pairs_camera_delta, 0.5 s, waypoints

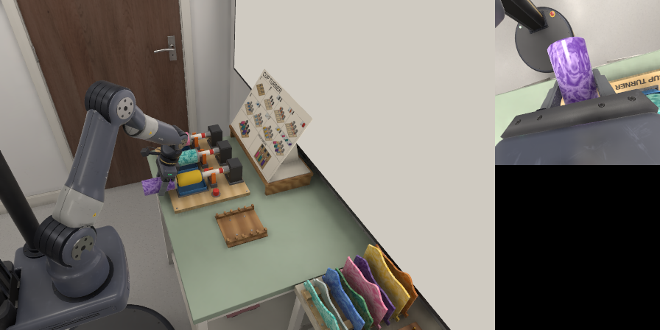R -329 82 1292, -36 78 51, -37 -62 69, 58. Base. Camera 977, 5 -76 -65

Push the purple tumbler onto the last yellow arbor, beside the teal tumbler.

position x=+64 y=-15 z=+21 rotation rx=+0.0 ry=-0.2 rz=+0.1 grip=-10 | base forward=+0 left=+0 turn_left=+0.0
